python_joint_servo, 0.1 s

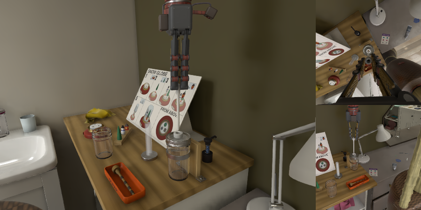R joints -27 4 19 98 0 59 -132, 496 234 289, -1 0 -100, -37 -93 1, 20. Torso joints 264. Camera 213 -225 382, 42 87 -28, 90 -44 -3
arm.servo_j([-0.464, 0.070, 0.336, 1.706, 0.001, 1.033, -2.296])
arm.gripper.move(0.020)
torso.move(0.264)

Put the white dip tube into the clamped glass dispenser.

arm.servo_j([-0.461, 0.072, 0.342, 1.712, 0.001, 1.020, -2.298])
arm.gripper.move(0.015)
